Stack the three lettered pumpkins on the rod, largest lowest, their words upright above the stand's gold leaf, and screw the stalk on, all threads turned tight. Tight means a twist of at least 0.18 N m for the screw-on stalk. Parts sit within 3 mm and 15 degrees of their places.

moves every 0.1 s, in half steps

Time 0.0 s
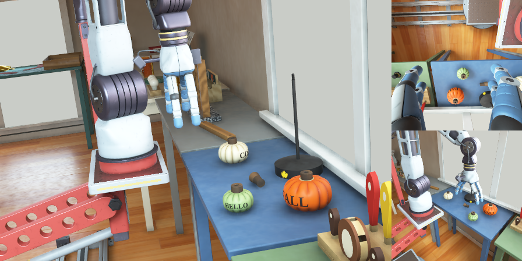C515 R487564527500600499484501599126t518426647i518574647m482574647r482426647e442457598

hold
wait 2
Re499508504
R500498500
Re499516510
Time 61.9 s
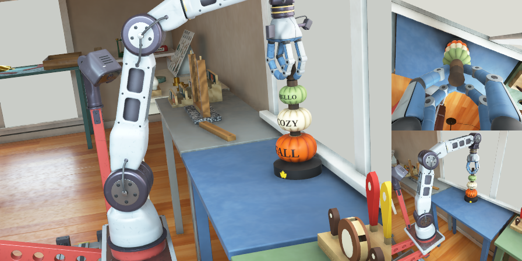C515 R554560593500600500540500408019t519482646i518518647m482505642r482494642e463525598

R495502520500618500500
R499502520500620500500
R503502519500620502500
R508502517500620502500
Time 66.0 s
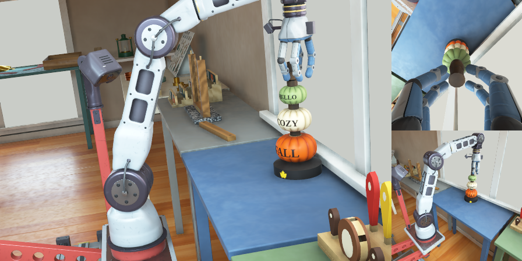C515 R561560593500600500562500579034t518475646i518525646m482525646r482475647e472528598

R505500519502380500500
R501502518500378500500
R495500518500378498500
R491500517500378498500
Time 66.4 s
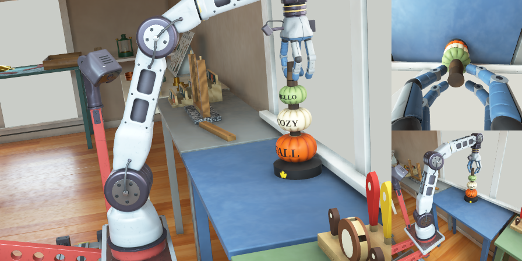C515 R562560596500600500479500598034t518475646i518525646m482525646r482475647e472528599

R490500517500378500500
R488498512500382500500
R489500506500406500500
R491500505500438500500
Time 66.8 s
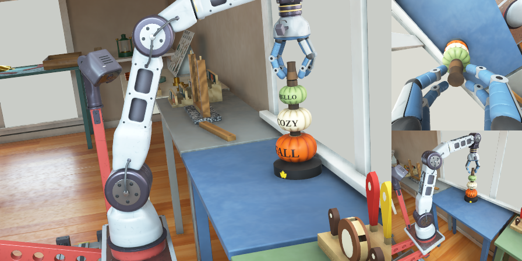C515 R559560599500600500410500543034t518475646i518525646m482525646r482475647e470527600

R495500503500468500500
hold
hold
hold
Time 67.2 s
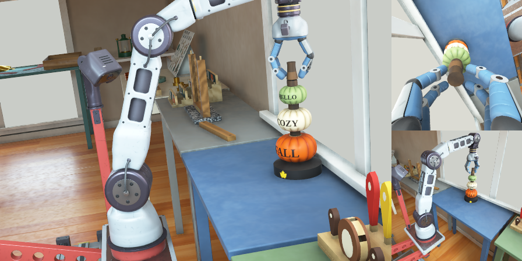C515 R559560600500600500405500530034t518475646i518525646m482525646r482475647e469527600

R500500498500504500500t500502500i500498500m500498500r500503500
R502500498500508500500t500506500i500494500m500494500r500506500
R502500498500516500500t500509500i500491500m500491500r500509500
R504500499500526500500t500505500i500494500m500495500r500505500
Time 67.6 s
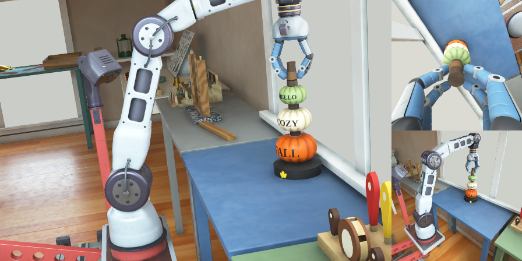C515 R559560600500600500407500538024t518480647i518520647m482518647r482481647e469527600

R507500495500550500500t500499500i500496500m500495500r500505500
R509500493500572500500t500505498i500494498m500495498r500505498
R511500492500594500500t500515495i500482493m500483493r500517493
R512502488500610500500t500523490i500471486m500474486r500526486
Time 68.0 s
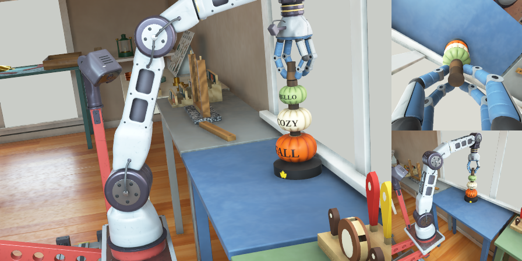C515 R561560598500600500442500581021t518481647i518518646m482507643r482492643e471527599

R509500483500618500500t500524489i500469484m500475486r500525486
R505500482500620500500t500524489i500467484m500481490r500519490
R501500482500620502500
R497500481500620502500
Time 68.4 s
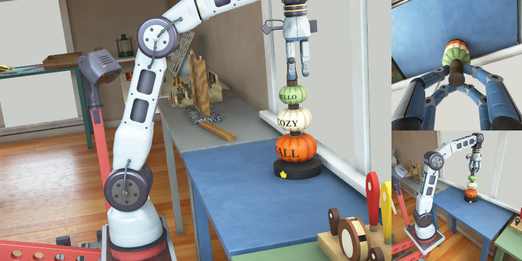C515 R562560594500600500524500597020t518482646i518518646m482505642r482495642e473528598

R492500483500620500500
R490500484498620500500
R486500488498620500500
R483500491500620500500
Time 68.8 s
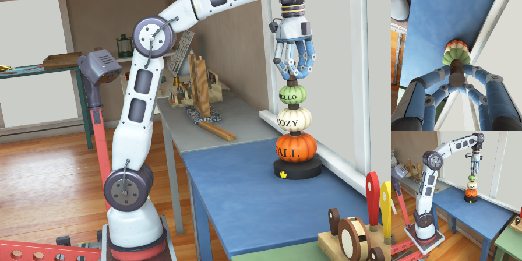C515 R560560591500600500589500545019t518483646i518519646m482505642r482495642e471527597

R483500493500620500500
R482500497500620502500
R482500501500620502500
R483502506500620502500
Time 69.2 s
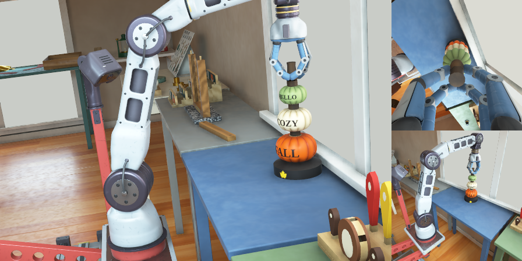C515 R556560591500600500592500461019t518483646i518519646m482505642r482495642e467526598

R483502508500620500500
R486500512498620500500
R488500514500620502500
R491502517500618502500
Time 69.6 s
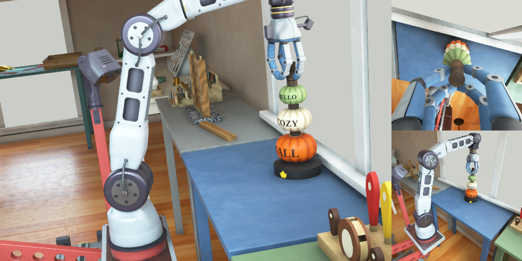C515 R553560594500600500530500405019t518483646i518518646m482505642r482495642e463525598

R495502518500618502500t500522490i500466483
R499500518500620502500
R504500517500620502500
R506502517500620500500
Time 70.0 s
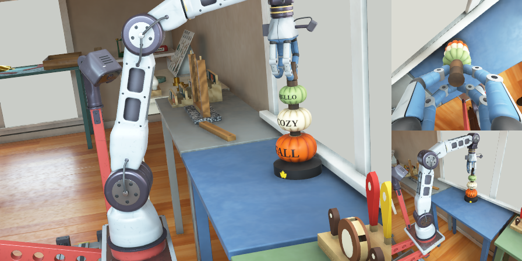C515 R554560597500600500457500410019t518482646i518518646m482505642r482495642e463525599

R510502516500620500500
R512502512500616502500
R513502508500596502500
R509502505500570500500
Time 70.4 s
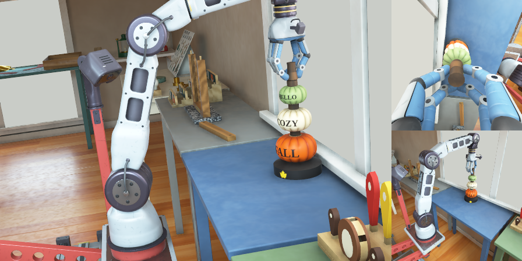C515 R557560600500600500404500473019t518482646i518518646m482505642r482495642e466526600

R504502503500538500500
hold
hold
hold
R500500500500500500500
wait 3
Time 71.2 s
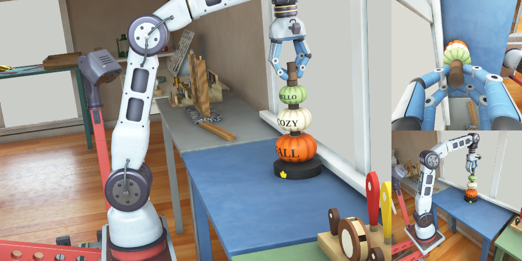C515 R557560600501600500401501484019t518482647i518517646m482505642r482495642e466526600

R498500500500496500500t500515494i500479491m500488494r500512494
R498502502502490500500t500503499i500496499m500498499r500502499
R496502501502482502500t500499500i500501500m500501500r500499500
R496502499500472502500m500501500r500499500
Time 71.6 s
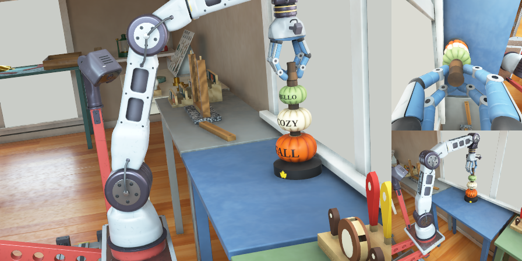C515 R556560600500600500403500475023t518480647i518519647m482507643r482493643e466526599

R492502497500452500500t500500499i500501500m500501500r500499500
R491500495500432498500t500500499m500501500r500499500
R487500492500408500500t500497500i500503500m500503500r500497500
R488500488500390500500t500494500i500507500m500512502r500488502
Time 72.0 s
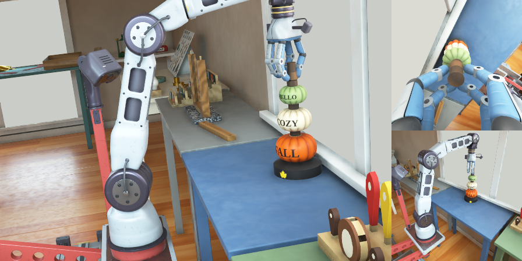C515 R554561598500600500431500428028t518477646i518522647m482509643r482491643e464525599

R490500484502380500500t500493500i500507500m500514503r500486503
R494500483502378500500t500497500i500503500m500513503r500488503
R499500482500378500500t500501500r500492502
R501500482500378498500m500504501
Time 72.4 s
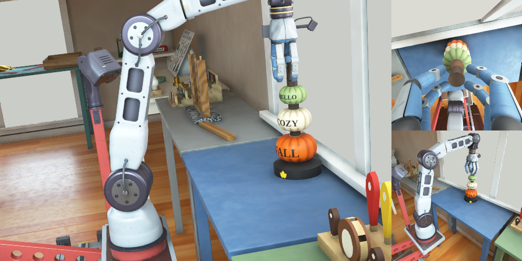C515 R553561595500600500500500400037t518473647i518526647m482522646r482478646e463525599

R505500482500378500500t500502500i500499500m500502501
R509500483500380500500
R512500486500380500500m500501500
R516500488502378500500r500499500
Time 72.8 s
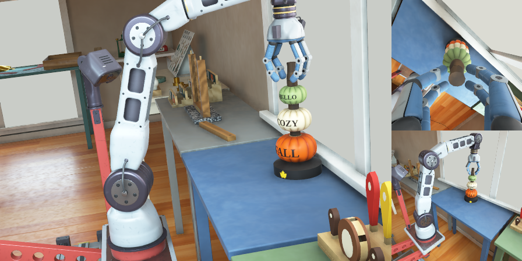C515 R555560592500600500583500445034t518475646i518526647m482524647r482476646e465526598

R517500492502378500500
R519500497500378500500
R518500501500378498500
R520502505500378498500
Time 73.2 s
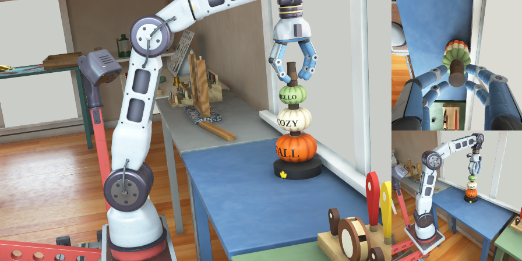C515 R558561591500600500598500518034t518475646i518525647m482525646r482475646e469527597

R517500509500380500500
R514500512500380500500
R512500516502378500500
R508498517502378500500
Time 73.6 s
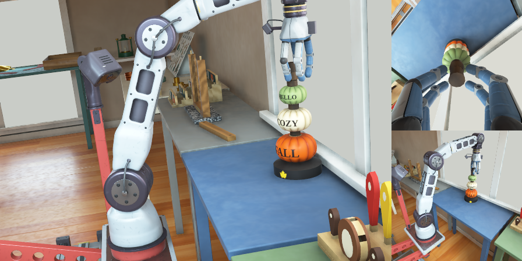C515 R562560594500600500539500592034t518475646i518525647m482525646r482475646e472528598

R503500519500378500500
R499500518500378498500
R495500518500378500500
R491500517500380500500
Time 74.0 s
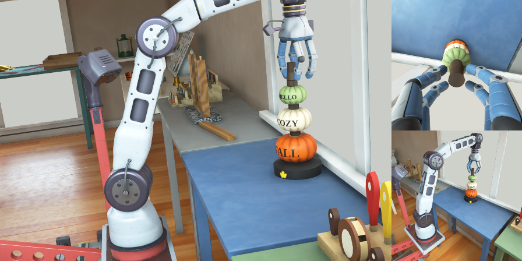C515 R562560597500600500464500593034t518475646i518525647m482525646r482475646e472528599

R490500515502380500500
R486500512502384500500
R489500506500412500500
R492500503500444498500
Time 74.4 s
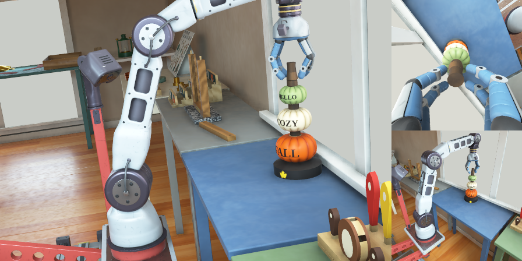C515 R559560599500600500409500541034t518475646i518525647m482525646r482475646e470527600

R498500502500474500500
R500500502500492500500
R500500500
hold
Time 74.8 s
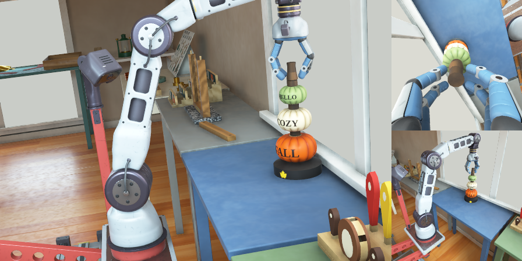C515 R559560600500600500405500530034t518475646i518525647m482525646r482475646e469527600

R500500500
hold
Rt500503500i500496500m500497500r500503500
R502500500500504500500t500507500i500493500m500494500r500506500
R502500500500512500500t500510500i500490500m500491500r500510500
R504500501500520500500t500505500i500494500m500496500r500504500
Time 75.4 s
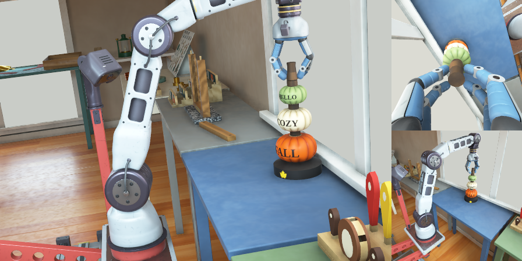C515 R559561600500600500406500534024t518480647i518520647m482520646r482480646e469527600

R504500499500538500500t500499499i500499499m500496500r500505500
R509500495500560500500t500506498i500492497m500495498r500505498
R511500492500584500500t500515494i500480492m500483493r500517493
R512502488500604500500t500523491i500470486m500474487r500526487
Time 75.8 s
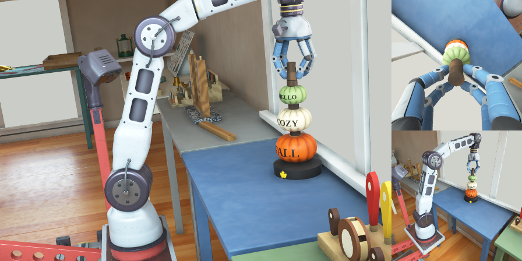C515 R561560599500600500421500562022t518481647i518519647m482515645r482486645e471527599

R508502485500616500500t500524489i500467483m500475487r500525487
R507500483500620502500t501524489i500467483m500482490r500518490
R503500482500620502500
R499502482500620500500
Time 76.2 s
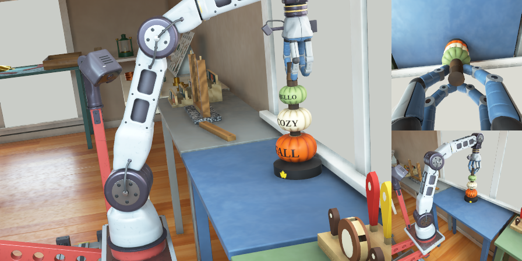C515 R562560595500600500503500600019t518482646i518518646m482505641r482495642e473528598

R492500483498620500500t500524489
R488500484500620502500
R486502486500620502500
R483502490500620500500
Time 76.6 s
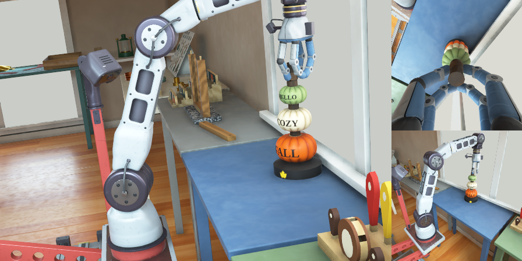C515 R561561592500600500578500563019t518482646i518518646m482505641r482495642e471527597

R483500493498618500500
R480500497500618500500
R480502501500620500500
R481502505500620502500
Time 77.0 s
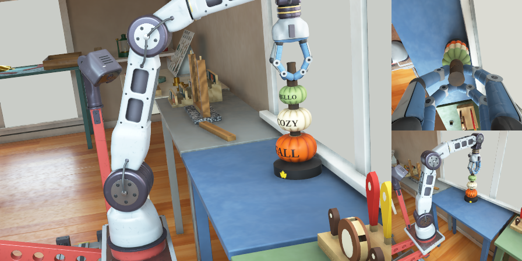C515 R557561591500600500598500482019t518482646i518518646m482505641r482495642e467526597

R482500510500620502500
R484500514500620502500
R488502516498620500500
R491502519500620500500
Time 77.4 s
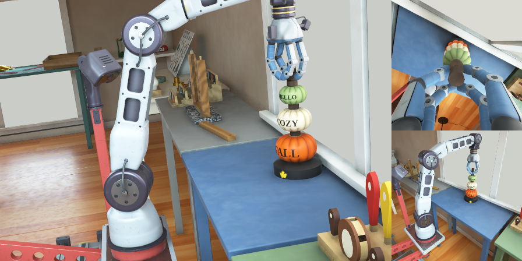C515 R554561593500600500550500413019t518482646i518518646m482505641r482495642e464525598

R495502520500620500500
R499502520500618502500
R503502519500618502500
R507502519500620500500
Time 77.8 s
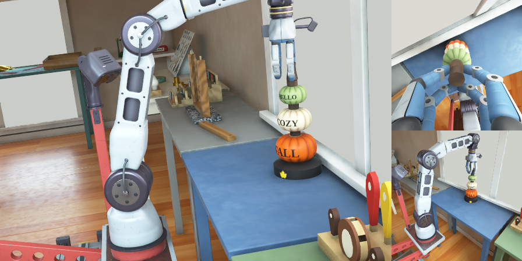C515 R553561597500600500467500406019t518482646i518518646m482505641r482495642e463525599

R510502518500620500500
R514502514500620500500
R515502510500606502500
R511502506500582500500
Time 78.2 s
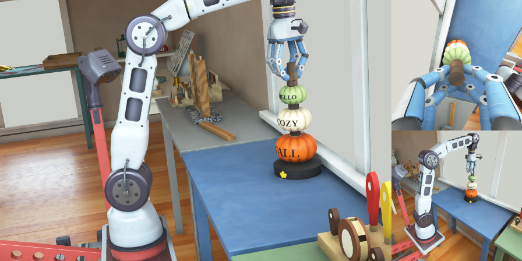C515 R556561600500600500408500461019t518482646i518518646m482505641r482495642e466526600

R508502503500552500500
R504502501500524500500
hold
hold
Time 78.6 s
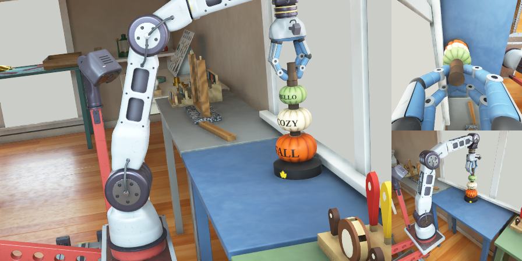C515 R557561600500600500401500484019t518482646i518518646m482505641r482495642e467526600

R500502500500496500500t500518493i500474489m500486493r500514493
R498502500500490500500t500506498i500491497m500495498r500505498
R496500499502482500500t500499500i500500501m500501500r500499500
R496502499502472500500i500501500
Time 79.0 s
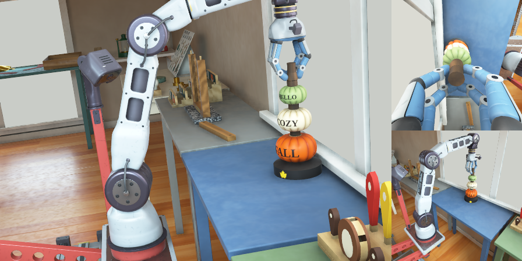C515 R557561600500600500403500478022t519481647i518519647m482506642r482494642e466526600

R492502497500452500500
R491500495500430500500t500499500i500500499m500501500r500500499
R487500492500408500500t500497500i500502499m500502500r500498500
R488500488500394500500t500494500i500506500m500510502r500490502
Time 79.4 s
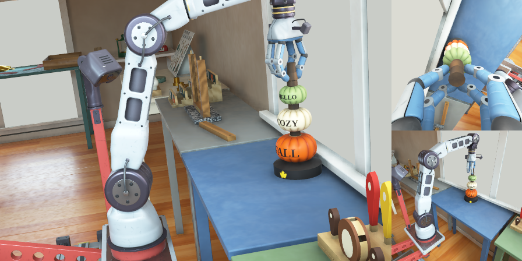C515 R555561599500600500424500435027t519479647i518522647m482508642r482493642e464525599

R490500484500388500500t500494499i500506499m500513503r500486503
R494500483502386500500t500497500i500503500m500513504r500487504
R496500483502384500500t500501500m500509503r500491503
R501500482500384500500i500499500r500494501
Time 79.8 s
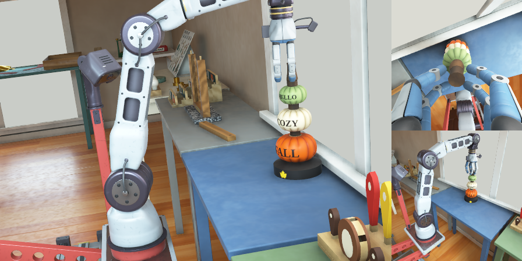C515 R553561596500600500495500400036t519474647i518526646m482522646r482479646e463525599

R505500482500384498500t500501500m500503500r500497500
R509500483502384500500i500499500m500502500r500498500
R510500485500384500500
R514500490500386500500r500499501
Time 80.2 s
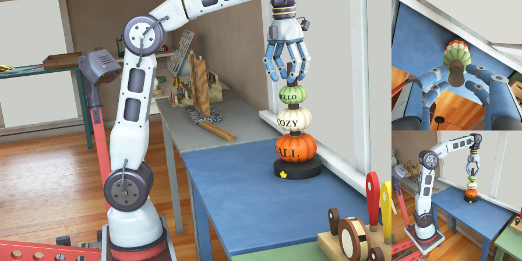C515 R555561592500600500571500429034t519475647i518525646m482525646r482476646e465526598

R515498492500386498500
R517502494502384500500
R516500498500384500500
R518500503500384500500
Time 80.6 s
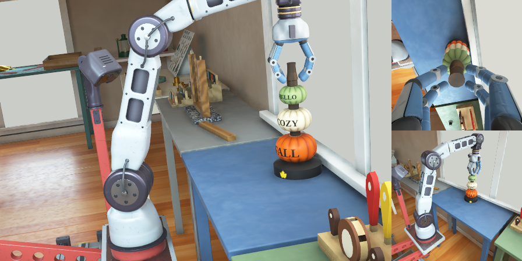C515 R558561591500600500600500504034t519475647i518525646m482525646r482475647e468527597

R517500507500386498500
R517502509502386500500
R512500512500384500500
R510500514500384500500
